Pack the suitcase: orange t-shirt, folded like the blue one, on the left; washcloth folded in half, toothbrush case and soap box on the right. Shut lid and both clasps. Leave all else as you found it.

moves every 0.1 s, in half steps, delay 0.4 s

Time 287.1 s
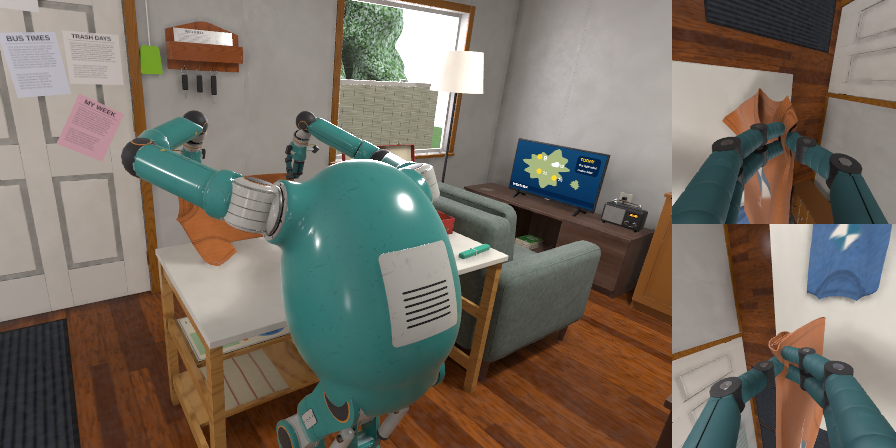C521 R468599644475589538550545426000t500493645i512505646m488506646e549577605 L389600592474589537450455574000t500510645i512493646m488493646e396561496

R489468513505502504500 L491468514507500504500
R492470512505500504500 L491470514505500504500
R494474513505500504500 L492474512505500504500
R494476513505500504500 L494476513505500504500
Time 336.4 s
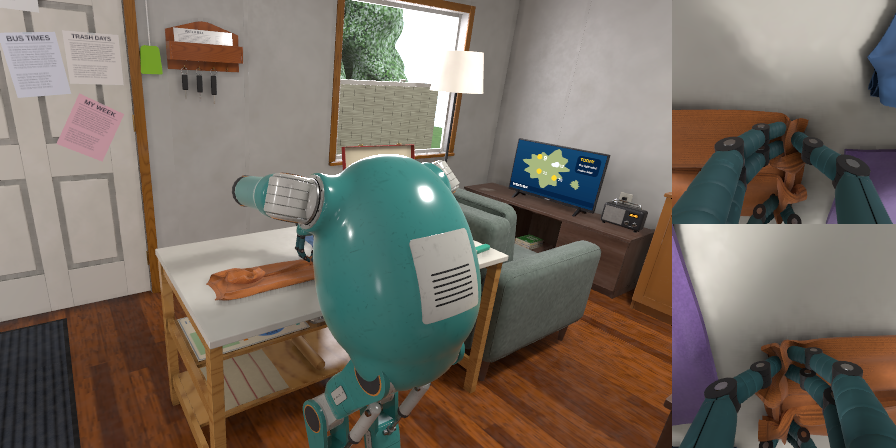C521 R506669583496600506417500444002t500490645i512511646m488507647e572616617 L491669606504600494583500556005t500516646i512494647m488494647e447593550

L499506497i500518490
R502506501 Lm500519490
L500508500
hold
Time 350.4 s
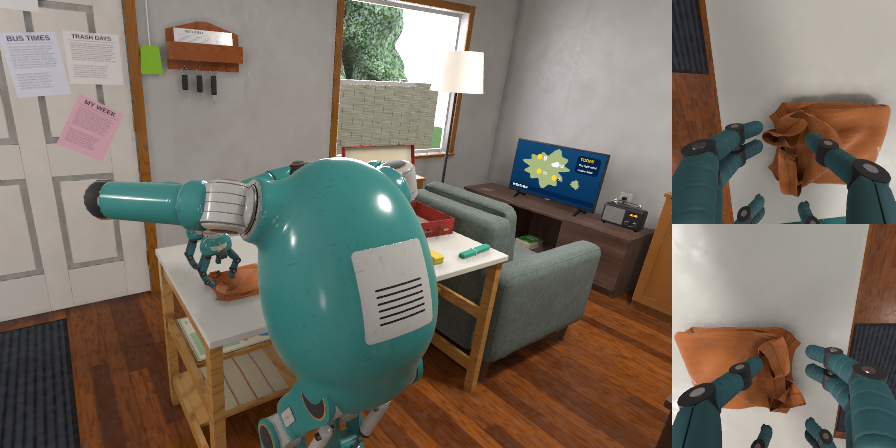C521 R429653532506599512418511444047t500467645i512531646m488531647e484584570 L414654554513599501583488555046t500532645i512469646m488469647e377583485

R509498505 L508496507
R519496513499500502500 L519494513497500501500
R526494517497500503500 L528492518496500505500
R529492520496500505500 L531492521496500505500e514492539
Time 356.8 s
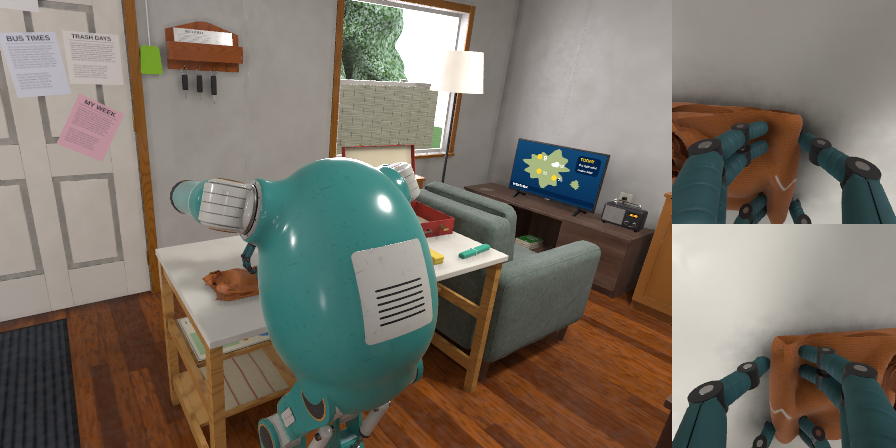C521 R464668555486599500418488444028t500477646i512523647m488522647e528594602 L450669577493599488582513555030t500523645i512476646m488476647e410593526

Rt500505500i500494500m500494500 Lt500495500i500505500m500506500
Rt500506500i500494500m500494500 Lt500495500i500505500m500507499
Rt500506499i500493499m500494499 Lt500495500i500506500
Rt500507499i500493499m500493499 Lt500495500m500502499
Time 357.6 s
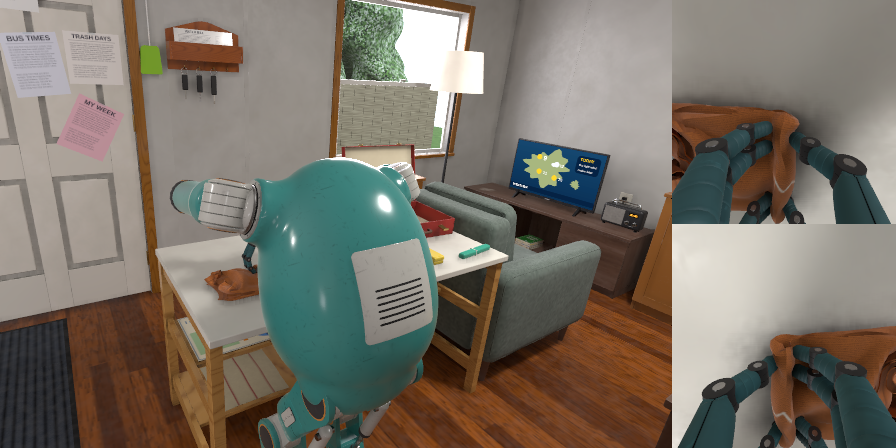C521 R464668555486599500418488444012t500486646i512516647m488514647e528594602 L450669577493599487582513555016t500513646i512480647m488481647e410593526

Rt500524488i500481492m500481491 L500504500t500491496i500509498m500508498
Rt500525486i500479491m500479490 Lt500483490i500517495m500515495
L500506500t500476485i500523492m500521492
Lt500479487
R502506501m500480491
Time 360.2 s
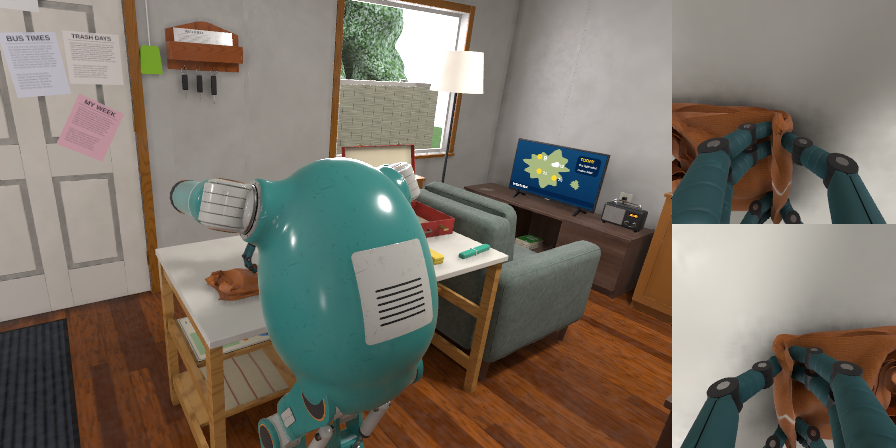C521 R463669556486599500418488444003t500491645i512512646m488511647e528594602 L450669577493599488582513556005t500505644i512482646m488483646e410593526

R497486497 L495484496501500496500
R493478496501500496500 L493478496i500519493
R491474495 L493474496501500496500
R491472495501500498500 L493470496
R493470496501500496500 L492470497501500496500
R491468495 L492468497
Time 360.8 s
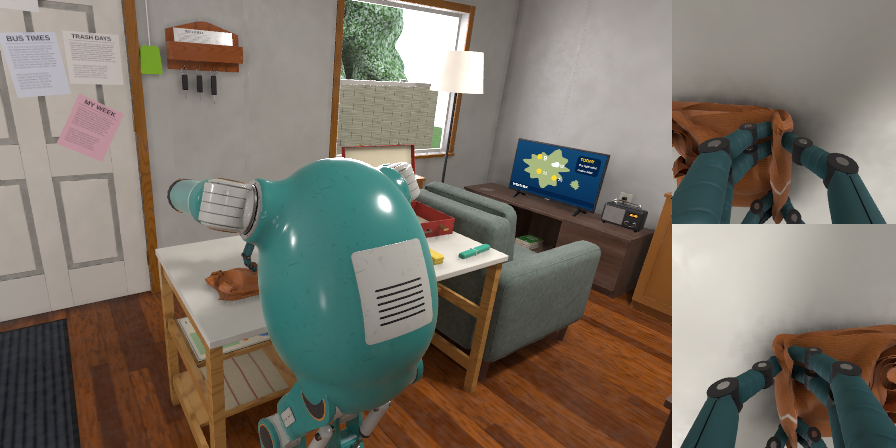C521 R463666555487599500418489444003t500491645i512511646m488511647e527593602 L449666577494599488582511555005t500505644i512483646m488484646e409592526

R491468495503500497500 L491468495501500496500
R491466495503500497500 L491466495503500497500
R491466495501502496500 L491464495503500497500
R493464496501502496500 L493462496501500496500
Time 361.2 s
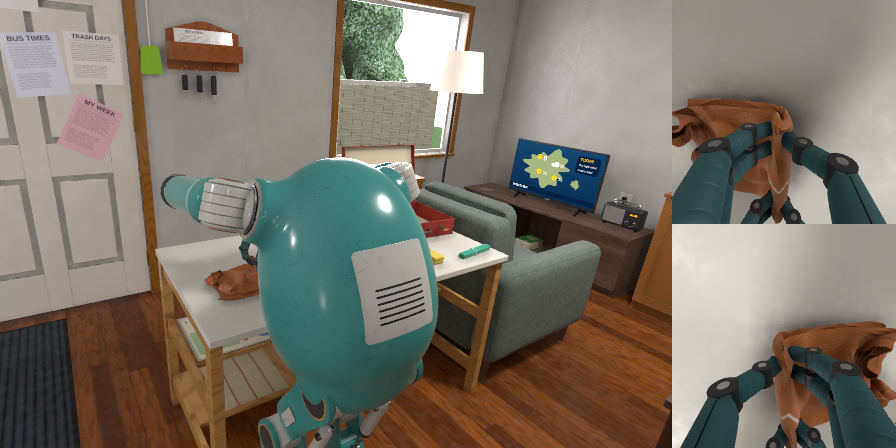C521 R461660554489599501417491444003t500491645i512511646m488511647e524589601 L448660576497599489583509555005t500505644i512483646m488484646e405588524

R492462497504500495500 L493464496501500496500
R492462497504500495500 L492462497502500494500
R492462497504500495500 L492462497502500494500
R494462498502500494500 L494460498502500494500
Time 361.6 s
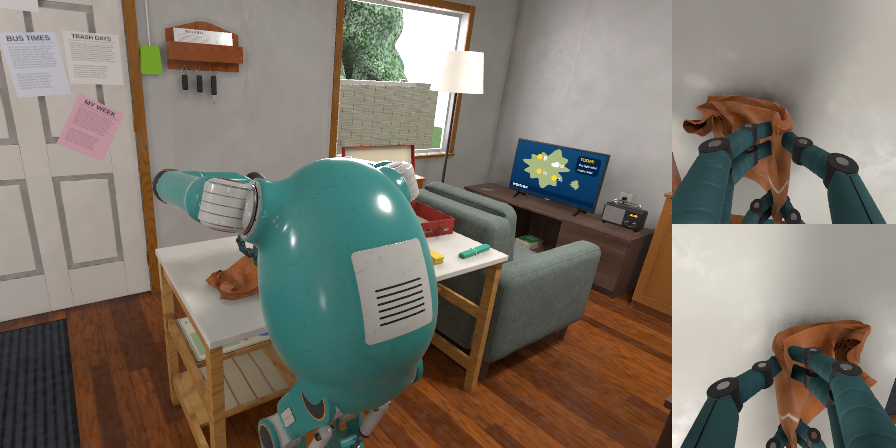C521 R459652553491600503417494445003t500491645i512511646m488511647e520585601 L446652575499600491583506556005t500505644i512483646m488484646e401584521

R496460499502498494500 L494460498504500495500
R496458501504496495500 L494458500504498495500
R495456502504494495500e487462494 L493456502504494495500
R496454507504490493500 L491454501504490495500
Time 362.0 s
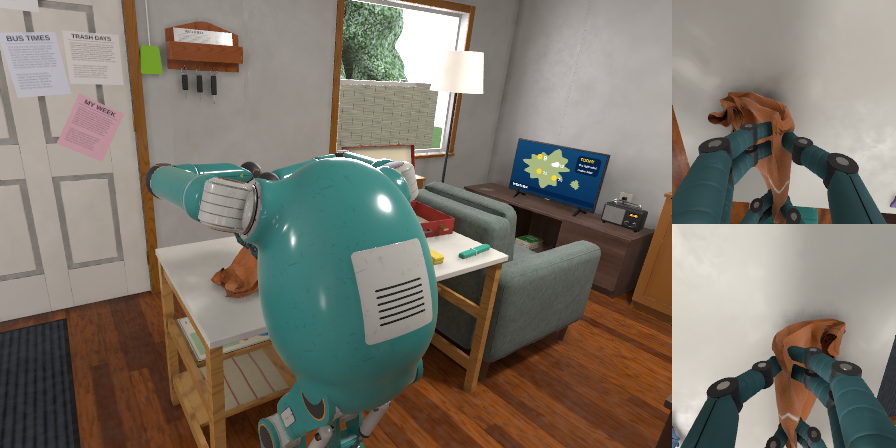C521 R458643553495600505417499445003t500491645i512511646m488511647e516579599 L444643574503600493583502556005t500505644i512483646m488484646e398580519

R497454509504486493500 L487452502504486493500
R498454512504482493500 L485452501504480493500
R499454515506480494500 L483452500504478493500
R499454516506476494500 L482454502504476493500
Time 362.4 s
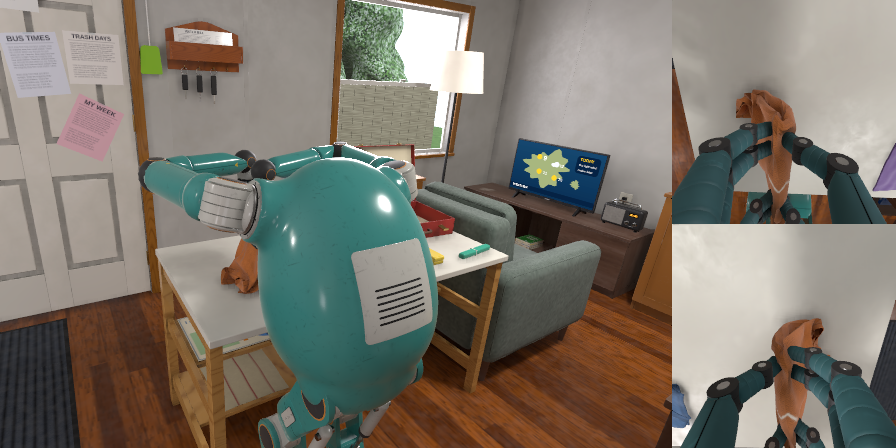C521 R457634553499600508419503441003t500491645i512511646m488511647e514573598 L443634574506600496581497558004t500505644i512483646m488484646e395576516

R497454520506474494500 L482456502506474494500
R497458522506474494500 L482458502506474494500
R497462520506474496500 L482460502506474494500
R497464520508474496500 L484466503506474496500
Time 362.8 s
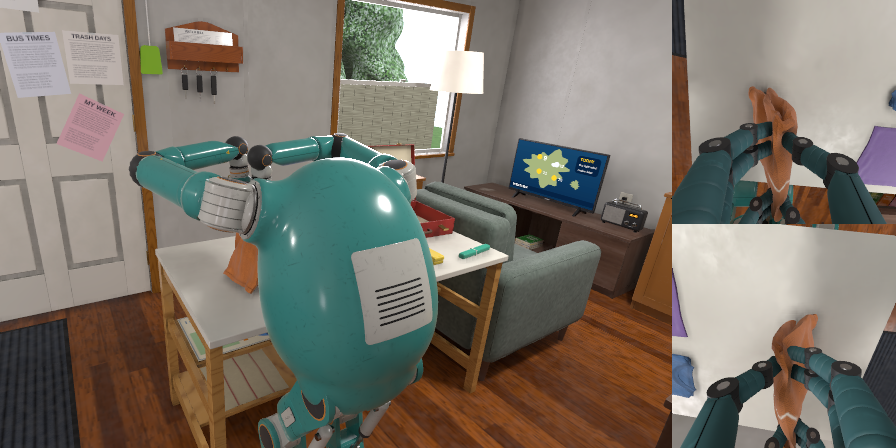C521 R457622556502599512430511429002t500491645i512511646m488511647e512564597 L439622575512599502570490571004t500505644i512483646m488484646e391571511

R499468523508474496500 L486468504508474496500
R498472525508474496500 L486470504508474496500
R496474524508474496500e507478498 L484472503508474496500
R495474526508474496500e508464494 L486472504508474496500
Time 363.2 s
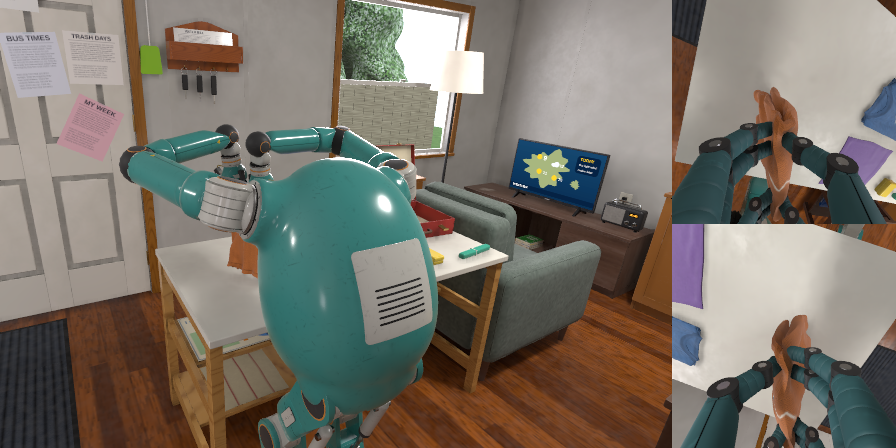C521 R456614560503599517444516418002t500491645i512511646m488511647e513560596 L435614575515599509556484582004t500505644i512484646m488484646e388568507

R497474527508474496500e513456494 L487472506508472496500
R497474528507472498500 L487476506507472498500
R496474530507472498500 L490476505507472498500
R495476532507472498500 L490476505507472498500e496480486
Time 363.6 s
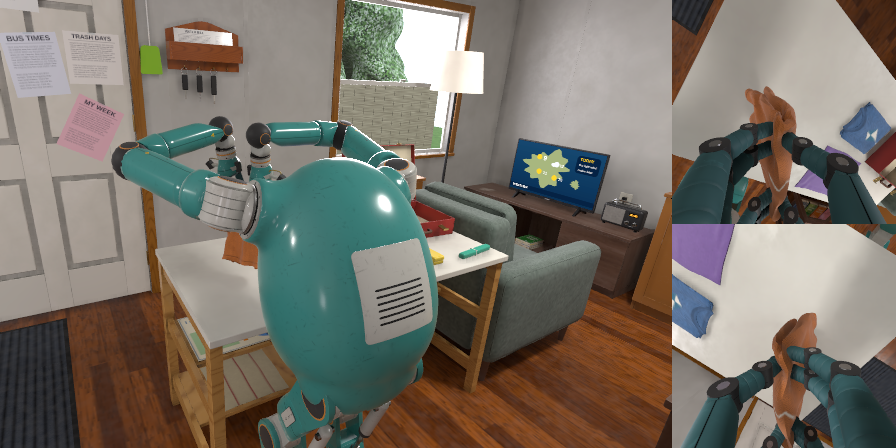C521 R456608566502597523462522410002t500491645i512510646m488510647e514555596 L432607576515597517538478590004t500505644i512484646m488484646e386565503

R494480530509472499500 L489478507507472498500
R493482532508472501500 L491480508507472498500
R495484532506472500500 L494484506506472500500
R493482533506472500500i500483492 L493482508508472501500
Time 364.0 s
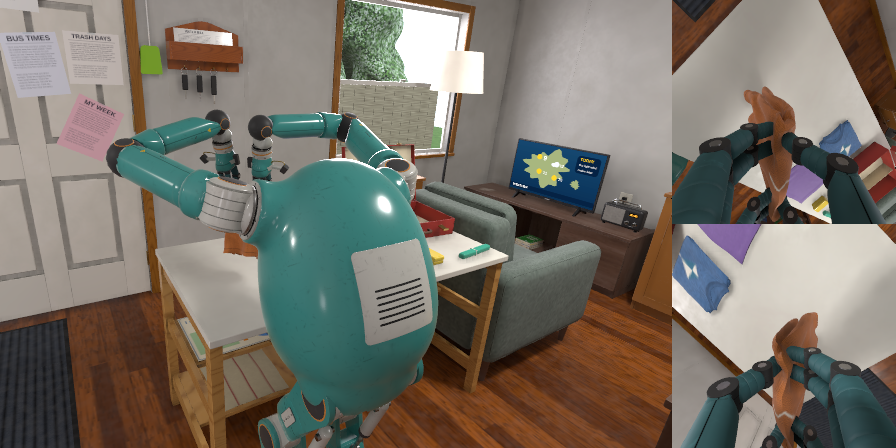C521 R455602573499596528482528406002t500492645i512510646m488510647e518549596 L430602578512596526518473595004t500505644i512484646m488484646e385563501

R493484533506472500500 L495484509506472500500
R493486533506472502500 L496486507506472500500
R493488532506474502500 L497488508506474502500
R492490531508474503500 L497488509506474502500
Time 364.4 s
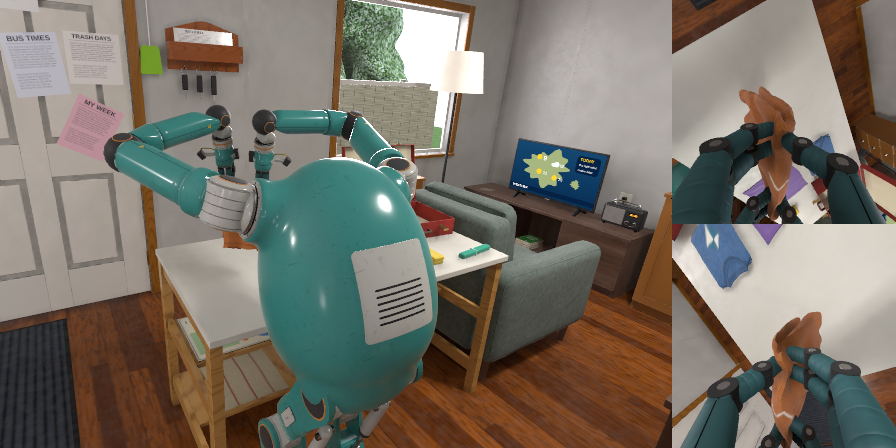C521 R453598580492594533503533406001t500492645i512510646m488510646e522547597 L428597580506594533497467594004t500505644i512484646m488484646e384559499

R492490531506474502500 L497490509506474502500
R492492529506474502500 L499492508506476502500
R492494529506476502500 L499492508506476502500
R493494527506478502500 L499494508504476501500
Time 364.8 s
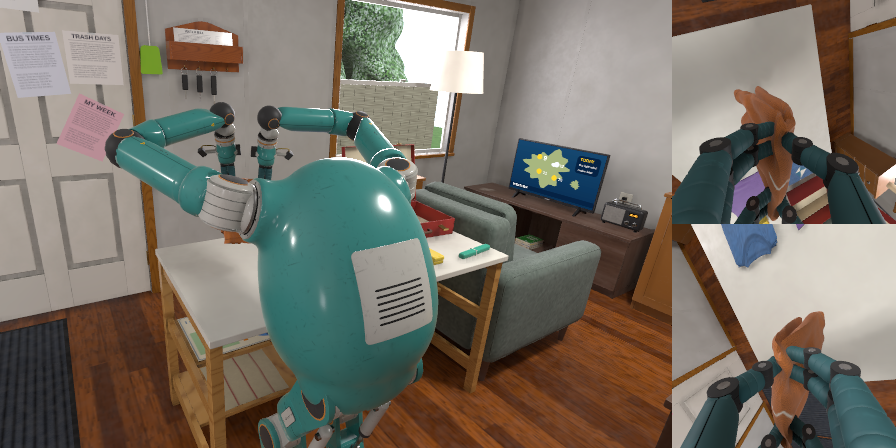C521 R451595587485593534522537410001t500492645i512510646m488510646e526548599 L427594581498593537478463590003t500505644i512484646m488484645e385557499

R492496523503480503500 L500496506504480501500
R495498513501488503500 L501496504504488501500
hold
hold
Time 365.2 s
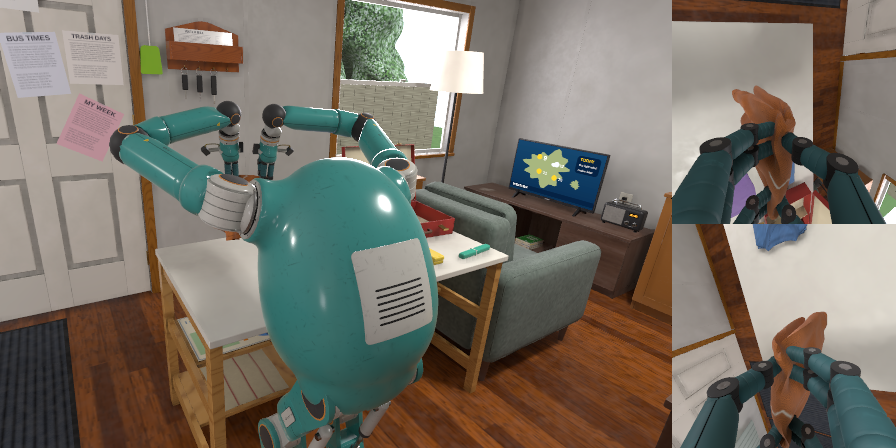C521 R449593594477591535538541417001t500492645i512510646m488510646e531549601 L426593583489591540462459583003t500505644i512484646m488485645e387555502

R500500500
hold
hold
hold
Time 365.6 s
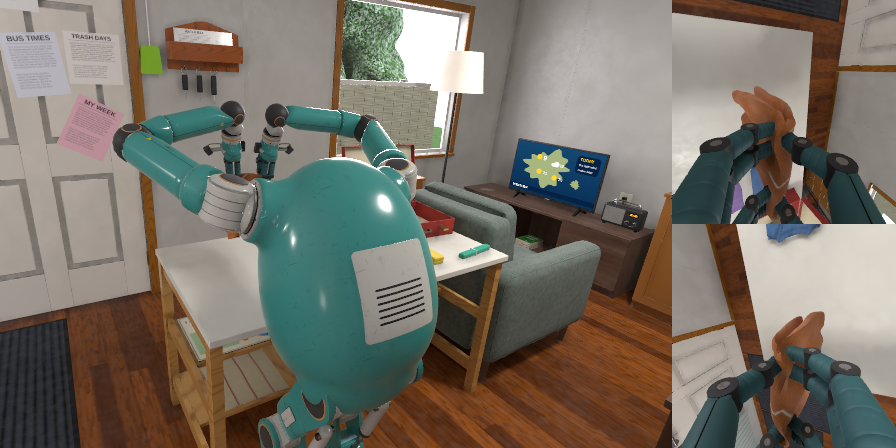C521 R448593596473590534543543421001t500492645i512510646m488509646e533550602 L426592584486590541456457579003t500505644i512484646m488485645e388554503

hold
hold
hold
hold
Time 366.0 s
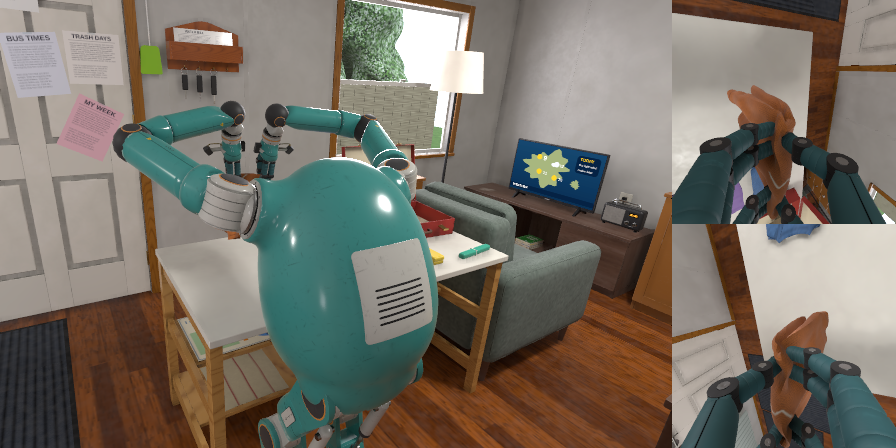C521 R449593596473590534543543420001t500492645i512510646m488509646e533550602 L426592584486590541456457579003t500505644i512484646m488485645e388554503

hold
hold
hold
hold
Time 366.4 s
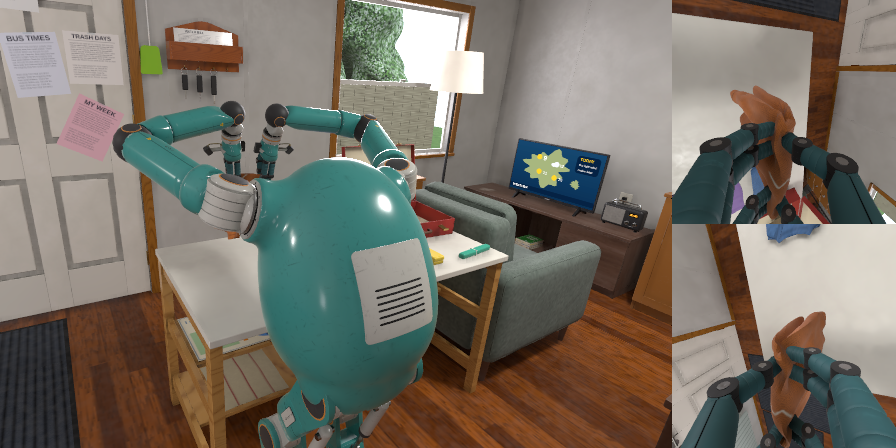C521 R449593596473590534543543420001t500492645i512510646m488509646e533550602 L426592584486590541456457579003t500505644i512484646m488485645e388554503

hold
hold
hold
hold
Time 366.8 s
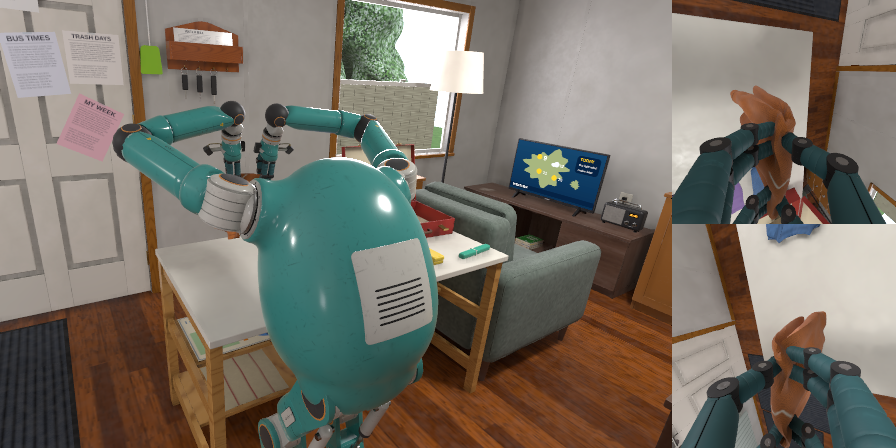C521 R449593596473590534543543420001t500492645i512510646m488509646e533550602 L426592584486590541456457579003t500505644i512484646m488485645e388554503

hold
B500499500
B500497500
B500495500
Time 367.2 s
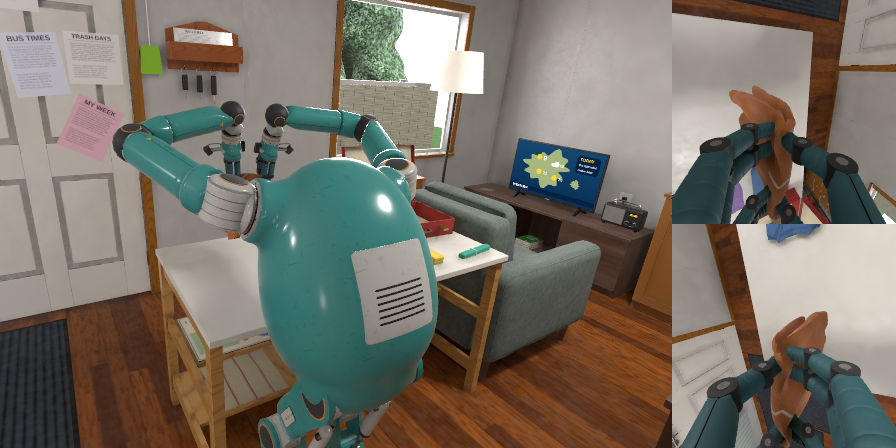C521 R449593596473590534543543420001t500492645i512510646m488509646e533550602 L426592584486590541456457579003t500505644i512484646m488485645e388554503

B500493500
B500491500
B500490500
B500488501
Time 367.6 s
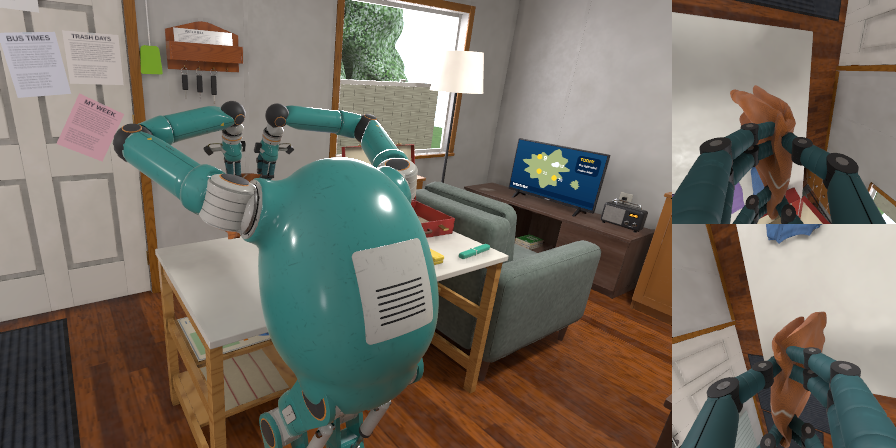C521 R449593596473590534543543420001t500492645i512510646m488509646e534550602 L426592585486590541456457579003t500505644i512484646m488485645e389554503

B500485501
B500483500
B500481500
B500480501
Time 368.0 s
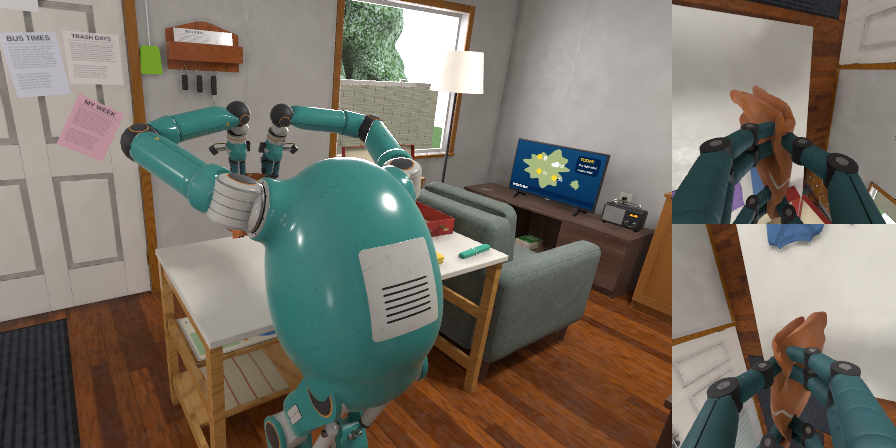C521 R453593599473590534543543421001t500492645i512510646m488509646e538550605 L430592587486590541456457579003t500505644i512484646m488485645e393554506

B500478501
B500476500
B500474500
B500472501
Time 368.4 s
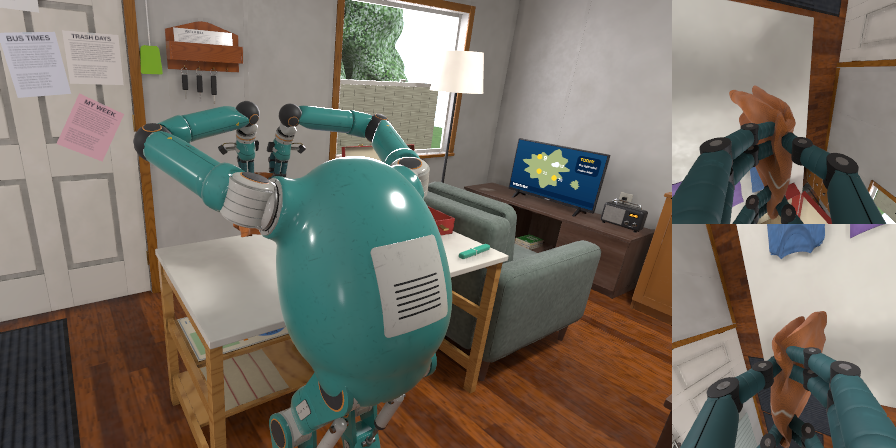C521 R459593603473590534543543421001t500492645i512510646m488509646e543550608 L436592591486590541456457579003t500505644i512484646m488485645e398554509

B500471501
B500470501
B500469501
B500468501
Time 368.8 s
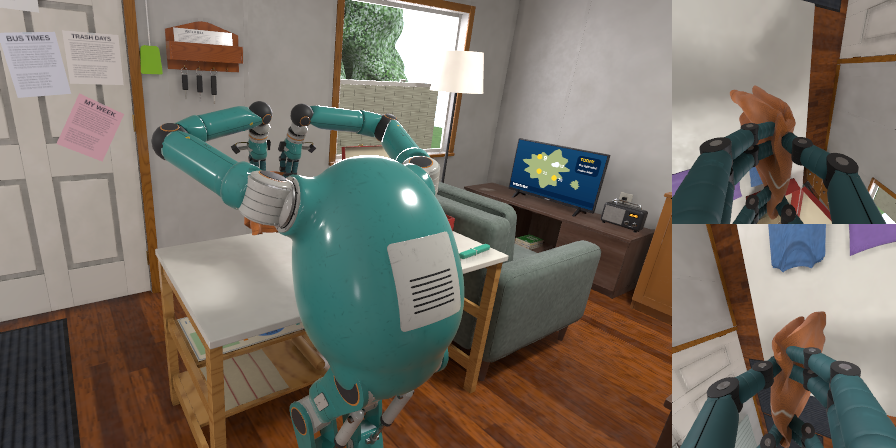C521 R469593610473590534543543421001t500492645i512510646m488509646e554550616 L446592598486590541456457579003t500505644i512484646m488485645e409554517

B500466501
B500465501
B500464501
B500463501
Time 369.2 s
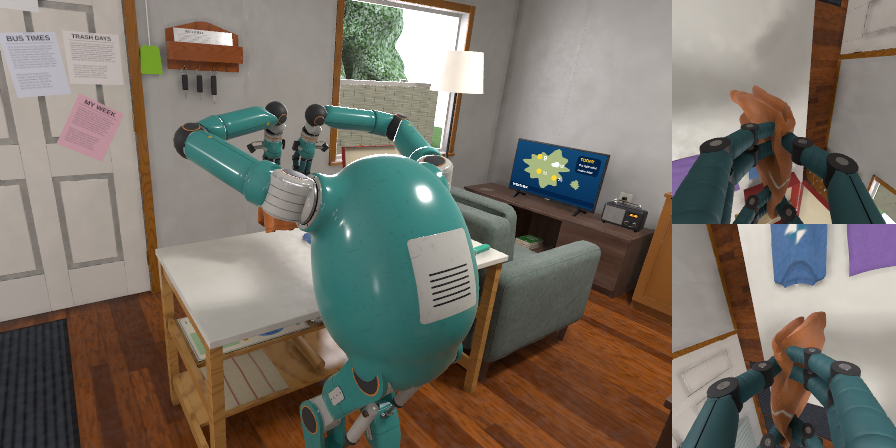C521 R478593616473590534544543421001t500492645i512510646m488509646e562550622 L456592604485590541456457579003t500505644i512484646m488485645e417554522

B500462501
B500462501
B500461501
B500461501
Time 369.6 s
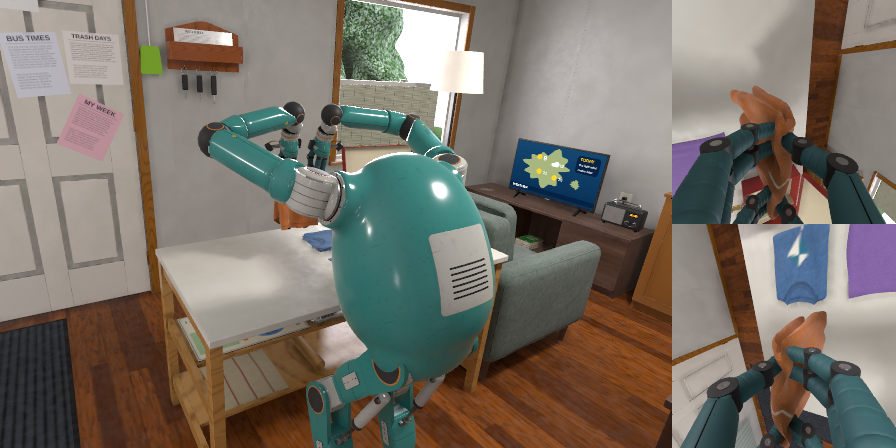C521 R491593625473590534544543421001t500492645i512510646m488509646e574550631 L468592613485590541456457579003t500505644i512484646m488485645e430554531

B500460501
B500460501
B500460501
B500460501
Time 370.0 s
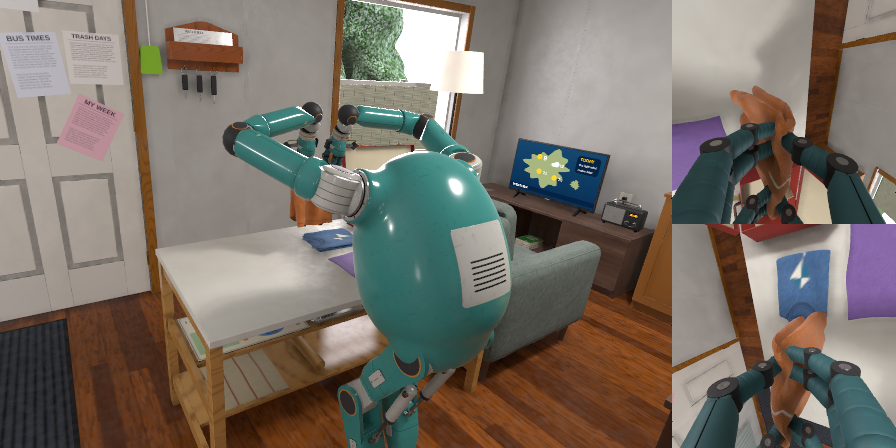C521 R504593635473590534544543421001t500492645i512510646m488509646e588550640 L482592623485590541455457579003t500505644i512484646m488485645e444554540

B500460501
B500461501
B500461501
B500461501
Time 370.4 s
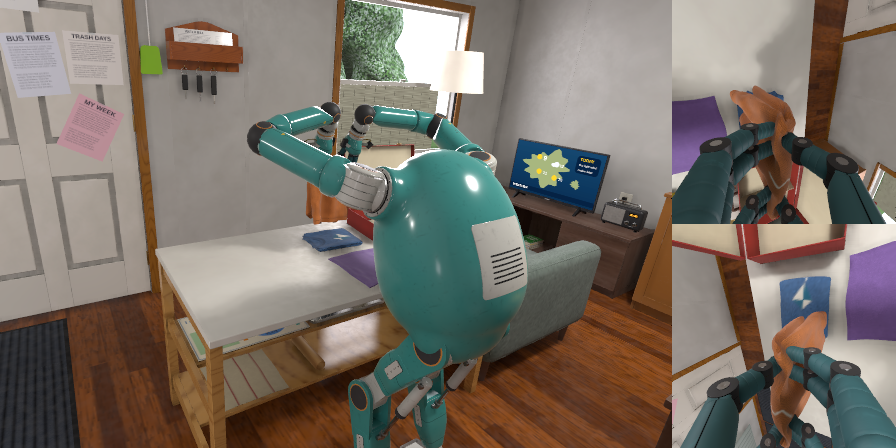C521 R519593645473590533544543421001t500492645i512510646m488509646e602550650 L496592633485590540455457579003t500505644i512484646m488485645e458554550

B500462501
B500462501
B500463501
B500464501
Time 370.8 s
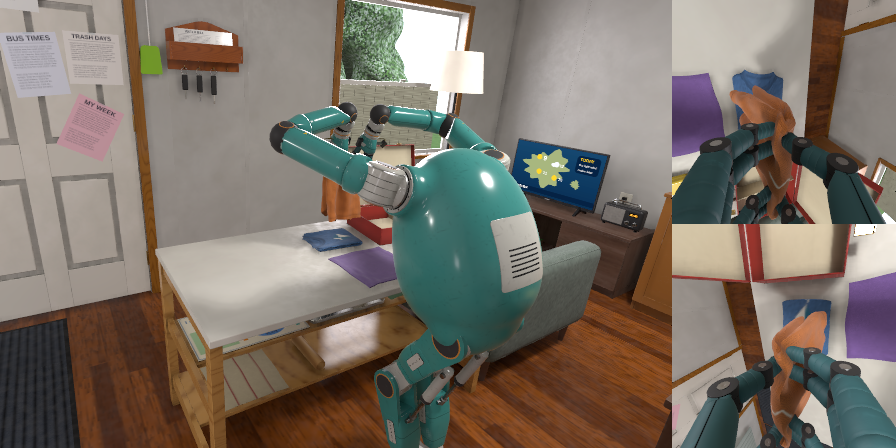C521 R533593654473590533545543421001t500492645i512510646m488509646e616550661 L510592642485590540455457578003t500505644i512484646m488485645e472554559

B500465500
B500467500
B500468501
B500468501
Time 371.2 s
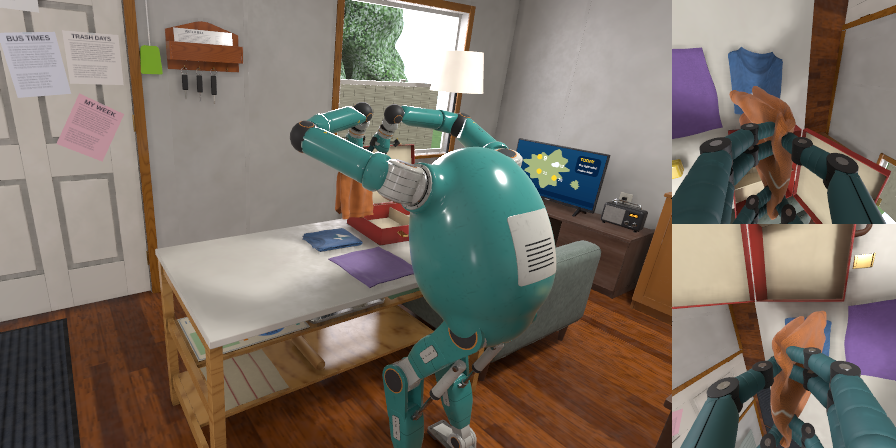C521 R546593664472590533545543421001t500492645i512510646m488509646e629550670 L524592652485590540455457578003t500505644i512484646m488485645e486554569

B500470501
B500471501
B500473501
B500475501
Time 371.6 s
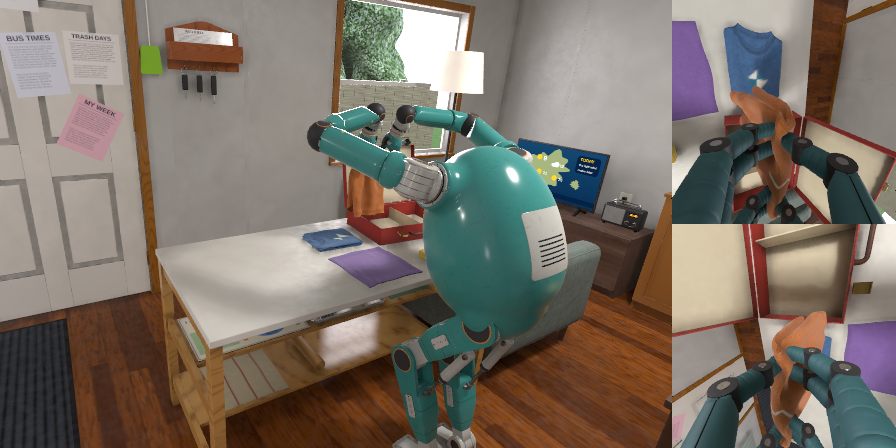C521 R558593672472590533545543422001t500492645i512510646m488509646e641550679 L535592660485590540455457578003t500505644i512484646m488485645e498554577

B500476500
B500478500
B500479501
B500481501
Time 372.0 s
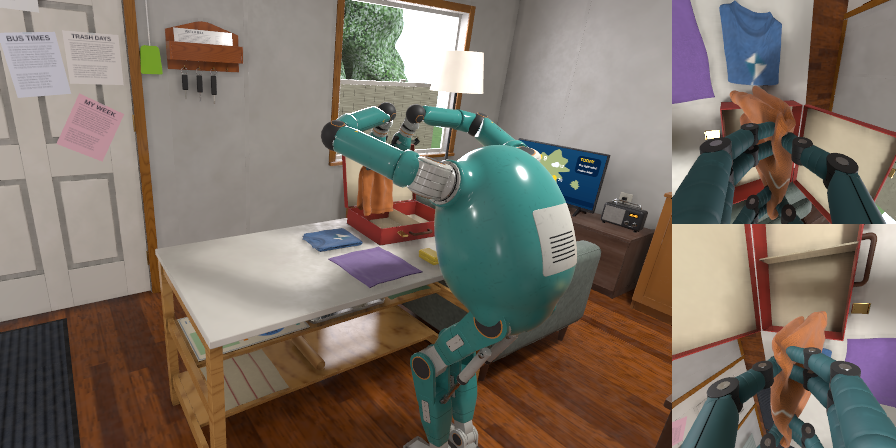C521 R568593679472590533545543422001t500492645i512510646m488509646e651550687 L545592667485590540454457578003t500505644i512484646m488485645e509554584

B500484500
B500486500
B500487500
B500489500
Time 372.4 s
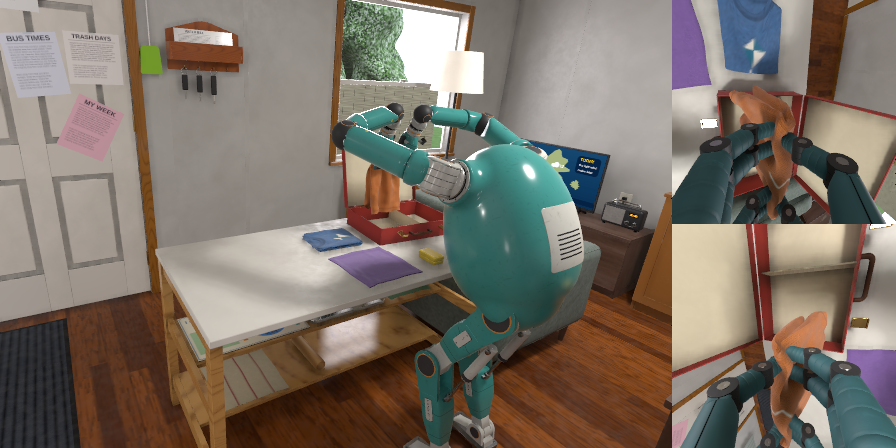C521 R575593685472590533545543422001t500492645i512510646m488509646e659550693 L553592673485590540454457578003t500505644i512484646m488485645e517554590

B500491500
B500494501
B500496501
hold
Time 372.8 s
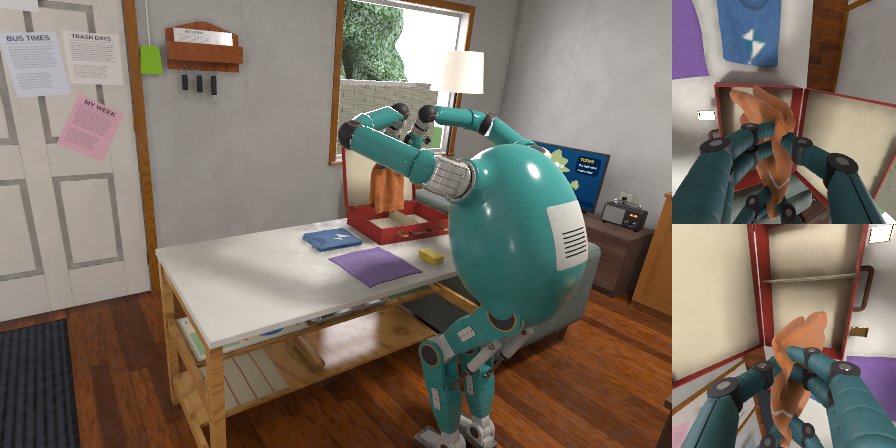C521 R580593689472590533545543422001t500492645i512510646m488509646e664550696 L558592676485590540454457578003t500505644i512484646m488485645e522554594

hold
hold
hold
hold
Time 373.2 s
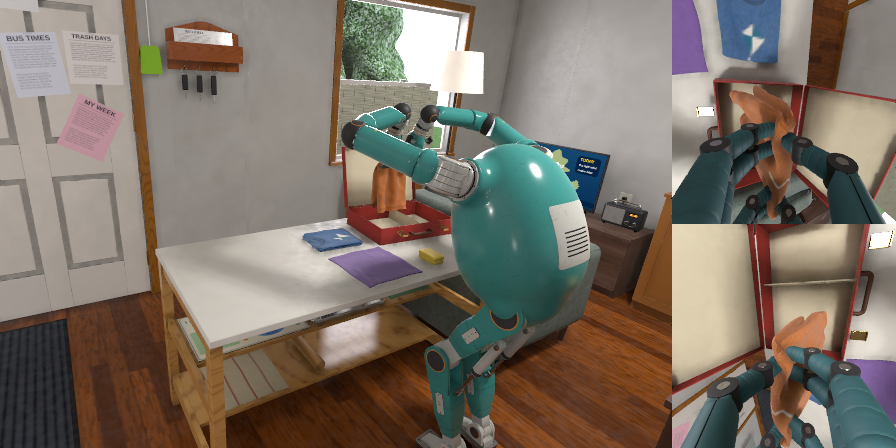C521 R582593690472590533545543422001t500492645i512510646m488509646e667550698 L560592677484590540454457578003t500505644i512484646m488485645e524554595

hold
hold
hold
hold
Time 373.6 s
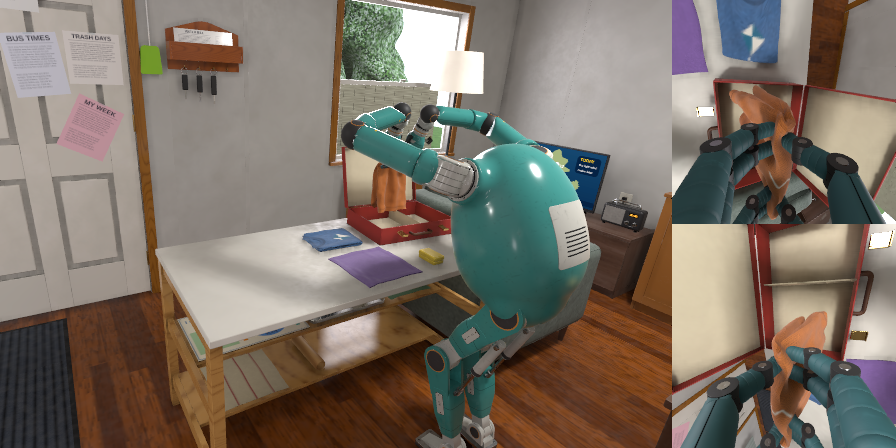C521 R582593690472590533545543422001t500492645i512510646m488509646e667550698 L560592677484590540454457578003t500505644i512484646m488485645e524554595

hold
hold
hold
R499500508500498500500 L499500508
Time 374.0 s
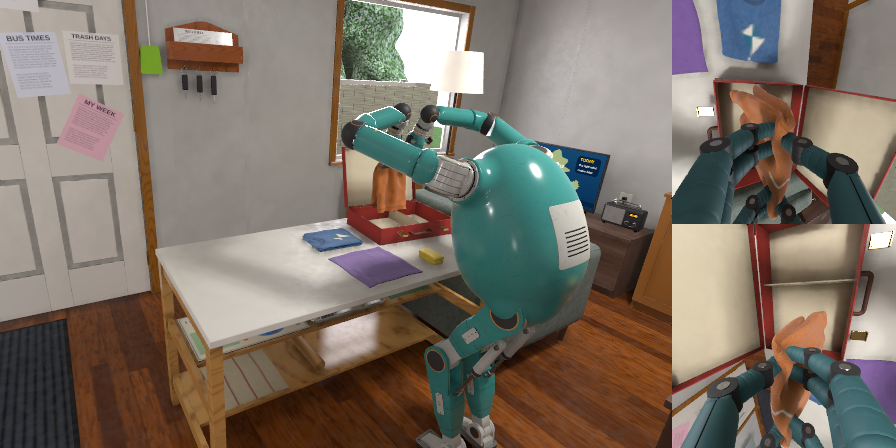C521 R582593690472590533545543422001t500492645i512510646m488509646e667550698 L560592677484590540454457578003t500505644i512484646m488485645e524554595

R498498518 L499502516498498499500
R498500525 L499502523
R499502527502500501500 L497502527502500501500
R498502529 L498502531
R497502528502502501500 L497502533502502501500
R496502530 L497502535502502501500
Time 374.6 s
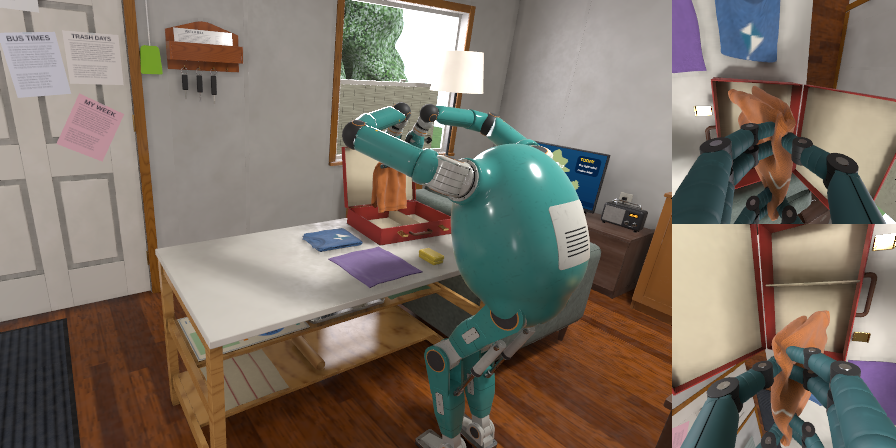C521 R582592692472590533546543422001t500492645i512510646m488509646e667550698 L560592680484591539453458578003t500505644i512484646m488485645e525554597

R495504534501502503500 L495504534502502501500
R496504537 L494504536502502501500
R496506537502502501500 L493504538503502503500
R495508534504502501500 L493506538
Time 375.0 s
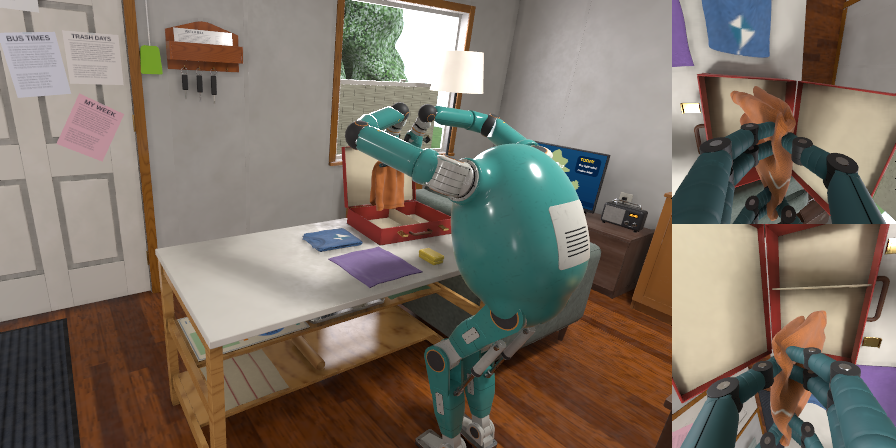C521 R581593699472590534545544422001t500492645i512510646m488509646e668551699 L559593687485590540455457578003t500505644i512484646m488485645e528555601

R493508533 L492508535
R490508535 L491508533504502501500
R489510532502500501500 L488508534
R490510530504500501500 L487510532
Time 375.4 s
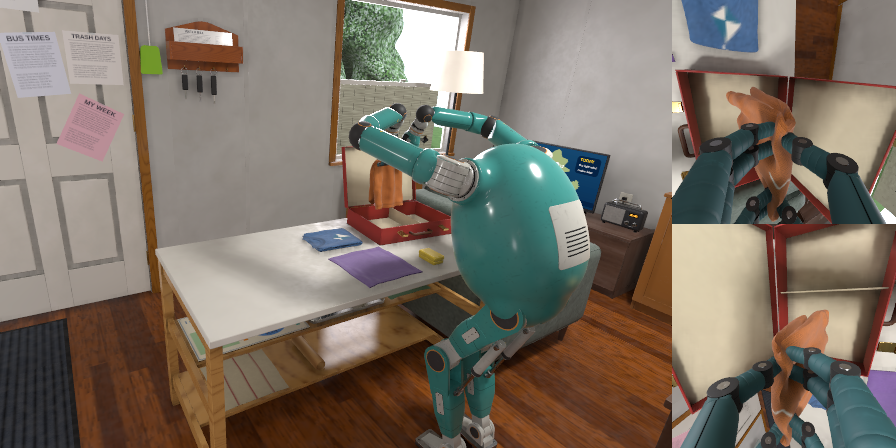C521 R580594707472589535543545422001t500492645i512510646m488509646e669553700 L558594695484589542456456578003t500505644i512484646m488485645e531556605

R488512530 L488512530504500501500
R486516529503500503500 L488516530
R486520527503500503500 L486520527504500501500
R487524525504500501500 L487524525504500501500
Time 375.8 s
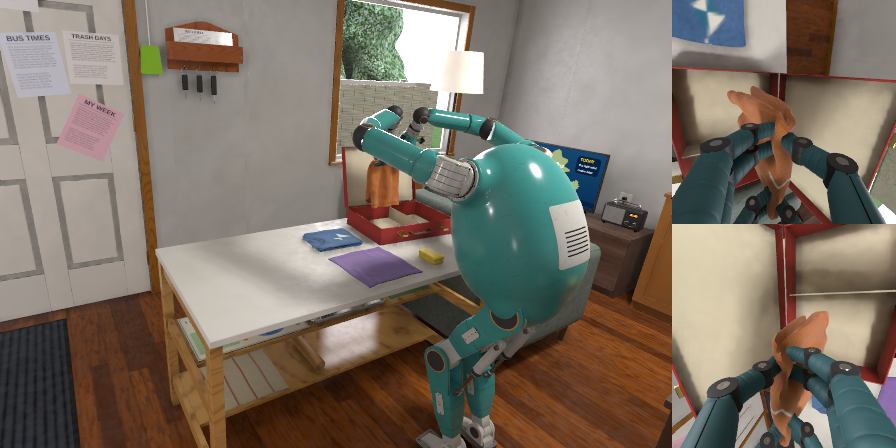C521 R578596714471588537543546422001t500492645i512510646m488509646e668555700 L555596703484589543457454578003t500505644i512484646m488485645e534558610

R485528525504500501500e492508499 L485526525504500501500
R486528523 L488528523
R489526520 L489528520501500503500
R492526518502500501500 L490524518
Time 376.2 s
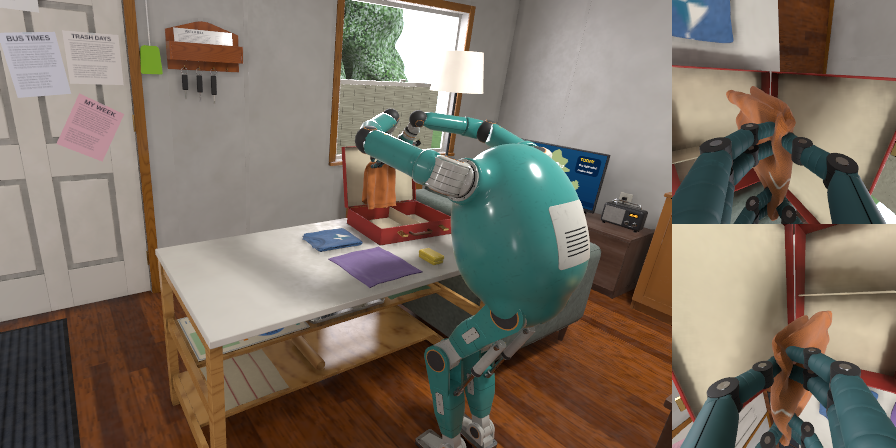C521 R575600721470587539542548423001t500492645i512510646m488509646e667557700 L552600709483588545458452577003t500505644i512484646m488485645e537560613

R492524518 L490524518
R491522514 L490522516
R491522514 L491520514502498501500
R494520513 L494520513
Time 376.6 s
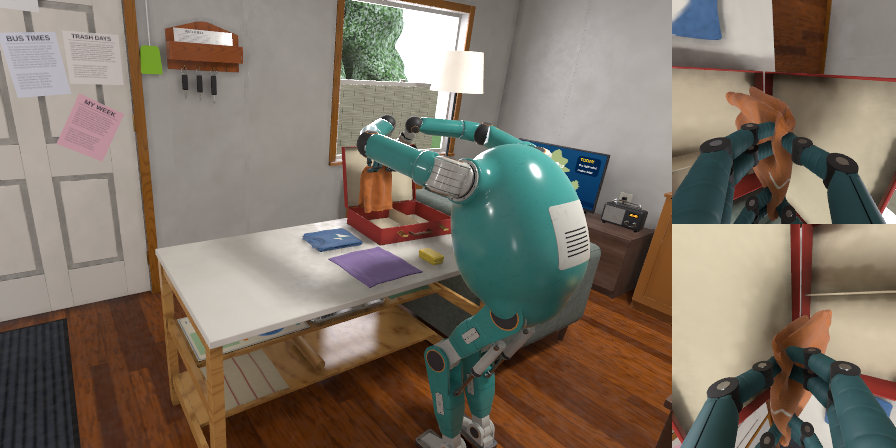C521 R572606726470587540542550424001t500492645i512510646m488509646e664560700 L550606714482587546459451577003t500505644i512484646m488485645e539564615

R494518511 L496518511
R495516509 L495516509
R495514509 L495514509
R497512508 L496512507
